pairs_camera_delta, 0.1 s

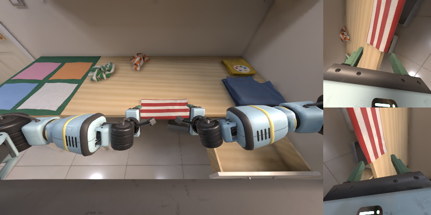R 137 33 546, -7 -23 97, 0 -97 -23, 76. L -109 39 543, 7 -23 97, 0 97 23, 77. Base. Head 0 52. Camera 1304, 0 -62 -78

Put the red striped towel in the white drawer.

R: position x=+0 y=+0 z=+0 | L: position x=+0 y=+0 z=+0
